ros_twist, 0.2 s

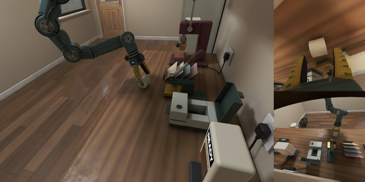R -79 342 66, 11 40 -91, -96 27 0, 77. Base. Camera 639 526 514, -77 -25 -59, -27 96 -6

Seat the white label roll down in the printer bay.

twist: {linear: {x: 0.000, y: 0.009, z: -0.035}, angular: {x: 0.00, y: 0.00, z: 0.00}}
gripper: {position: 0.074}
cmd_vel: {linear: {x: 0.000, y: 0.000}, angular: {z: 0.00}}
